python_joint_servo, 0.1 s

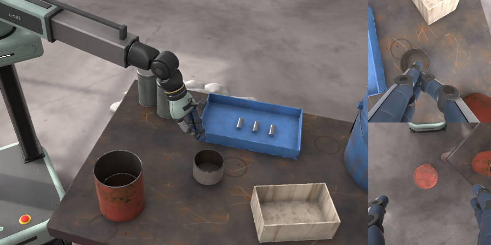R joints -16 108 235 0 -108 -74, 650 1 1154, 0 0 -100, 0 100 0, 126, tips 0 -75 146, 12 74 147, -12 74 147. L joints 34 85 223 0 -61 86, 665 586 925, 34 23 -91, 51 -86 -2, 0, tips 0 -17 142, 12 -21 158, -12 -19 157. Torso joints 690. Camera 1403 112 1813, -62 37 -69, 49 87 3
right.servo_j([-0.276, 1.880, 0.235, 0.000, -1.879, -1.295])
right.gripper.move(0.126)
right.move_thumb(0.000, -0.075, 0.146)
right.move_index(0.012, 0.074, 0.147)
right.move_middle(-0.012, 0.074, 0.147)
left.servo_j([0.596, 1.492, 0.223, 0.005, -1.067, 1.501])
left.gripper.move(0.000)
left.move_thumb(0.000, -0.017, 0.142)
left.move_index(0.012, -0.021, 0.158)
left.move_middle(-0.012, -0.019, 0.157)
torso.move(0.690)

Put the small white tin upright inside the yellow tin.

left.servo_j([0.632, 1.401, 0.241, -0.010, -0.913, 1.580])
left.move_thumb(0.000, -0.035, 0.124)
left.move_index(0.012, -0.016, 0.157)
left.move_middle(-0.012, -0.013, 0.157)
